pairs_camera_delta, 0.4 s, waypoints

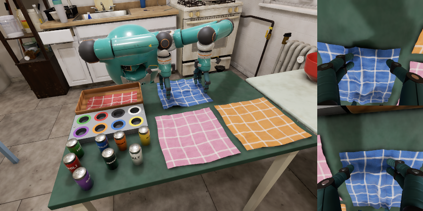R 36 -70 796, 7 81 59, -18 -57 80, 76, tips 0 -47 146, 12 46 147, -12 46 146. L 214 -101 816, 7 80 60, 19 58 -79, 76, tips 0 47 146, 12 -46 147, -12 -46 147. Base. Camera 480, -6 -79 -61

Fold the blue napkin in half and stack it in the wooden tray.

R: position x=-4 y=-13 z=+32 rotation rx=+1.9 ry=-0.3 rz=+0.5 grip=+1 thumb thumb_x=+0 thumb_y=+0 thumb_z=+0 index index_x=+0 index_y=+0 index_z=+0 middle middle_x=+0 middle_y=+0 middle_z=+0 | L: position x=-4 y=-11 z=+30 rotation rx=+1.4 ry=-0.2 rz=+0.3 grip=+1 thumb thumb_x=+0 thumb_y=+0 thumb_z=+0 index index_x=+0 index_y=+0 index_z=+0 middle middle_x=+0 middle_y=+0 middle_z=+0 | base forward=+0 left=+0 turn_left=+0.0
